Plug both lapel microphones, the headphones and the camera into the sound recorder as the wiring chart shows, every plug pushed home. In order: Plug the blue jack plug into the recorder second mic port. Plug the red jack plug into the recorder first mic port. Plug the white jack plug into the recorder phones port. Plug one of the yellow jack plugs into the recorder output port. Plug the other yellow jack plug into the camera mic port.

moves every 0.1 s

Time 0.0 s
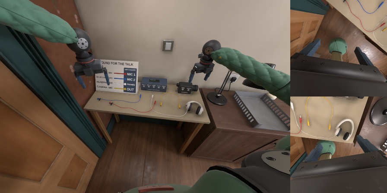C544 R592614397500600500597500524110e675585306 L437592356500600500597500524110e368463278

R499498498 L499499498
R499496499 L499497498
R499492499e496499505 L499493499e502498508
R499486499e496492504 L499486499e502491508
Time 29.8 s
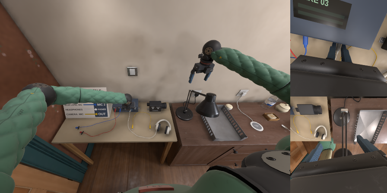C544 R592615397500600500597500524110e675584305 L463711408500597524600500502025e379587330

hold
hold
L499496496
L499489492500500500500
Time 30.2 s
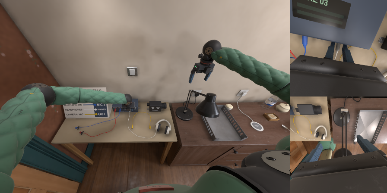C545 R592614396500600500597500524110e675584304 L463710407500597525600500502025e379587329

L501483486498501500500
L505487471495502500500e499495501
L510497456491502500500e500499500
L512503447489503500500e502505500
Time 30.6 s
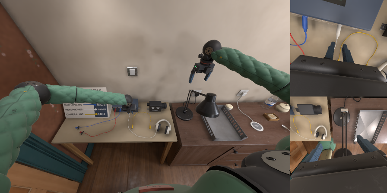C545 R592614396500600500597500524110e675584304 L466706397500598518600500500025e376584328

L512505446488503500500e503507500
L511508449489503500500e504510500
L510509455491503500500e505512500
L507510467494502501500e507512501
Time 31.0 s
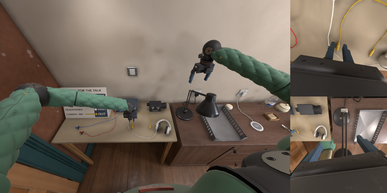C545 R592614396500600500597500524110e675584305 L471710375500600503600500495025e375586327

L504509479496501501500e507511501
L502505488e506508501
Le506505502
hold
hold
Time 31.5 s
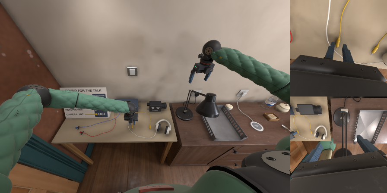C545 R592615397500600500597500524110e675584305 L472713371500600500600500495025e375588327

L499504497500499499500
L498511495500498499500
L498517494500498500500
L498520495500498500500
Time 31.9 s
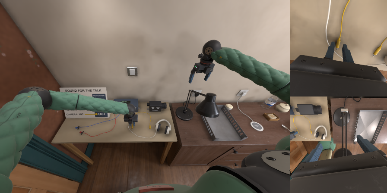C545 R592614397500600500597500524110e675584305 L472717370500600500600500497025e376591326

L499518497e510514501
L499513498
L500506498
hold
